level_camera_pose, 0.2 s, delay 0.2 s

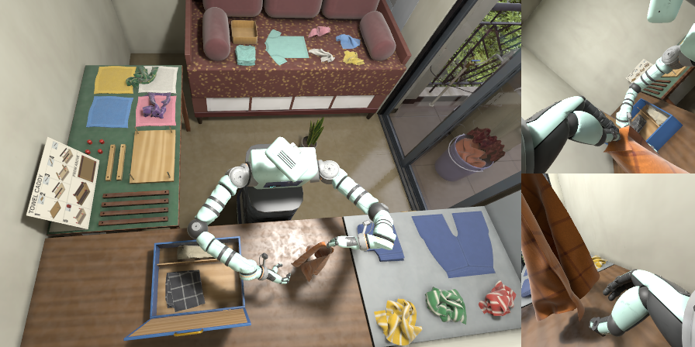R 240 1377 204, 62 62 49, 62 0 -79, 40, tips 12 13 104, 18 66 106, 3 66 105. L 380 1118 265, -44 90 -3, 90 44 7, 0, tips 13 -33 105, 17 -39 105, 6 -41 107. Base. Camera 1580, 8 89 45, 100 -9 0
R560844301562562549562500421040t500500500i500500500m500500500 L595780316456590497590544507000t500500500i500500500m500500500 B500500500

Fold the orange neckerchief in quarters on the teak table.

R563845304571560538547500412041 L595779316456590497590544507001t501480492i500509497m499509495
